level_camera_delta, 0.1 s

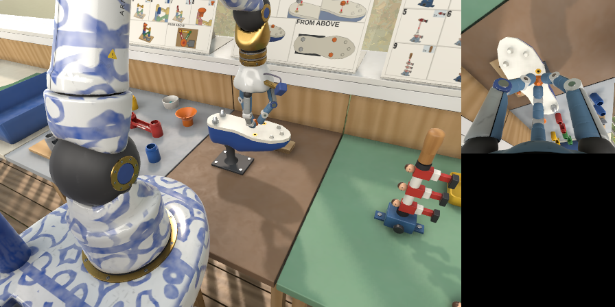R 32 393 636, 0 100 1, -100 0 -9, 11, tips 0 -13 147, 12 7 147, -12 7 146. Base. Camera 589, -4 61 79, 100 7 0

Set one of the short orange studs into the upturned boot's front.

R500502500499500500489t500509496i489493494m510493494 B500500500
